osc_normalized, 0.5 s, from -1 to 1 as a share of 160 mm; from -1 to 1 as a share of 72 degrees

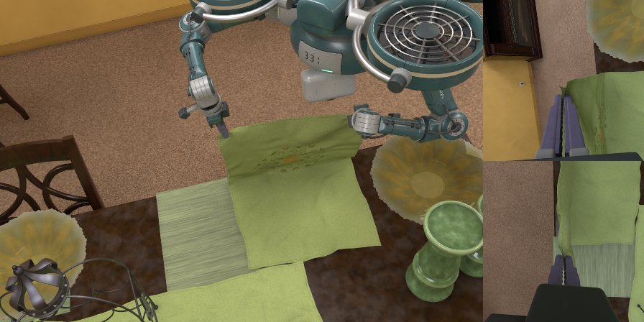R 300 -232 361, -16 3 -99, 77 63 -11, 3. L 47 91 358, -62 -35 -71, 53 48 -70, 3. Camera 976 459 1510, -43 -41 -80, -56 82 -12

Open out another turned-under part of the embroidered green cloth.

[0.000, 0.000, -0.281, 0.000, 0.000, 0.000, 0.89, 0.004, 0.003, -0.282, 0.000, 0.000, 0.000, 0.99]
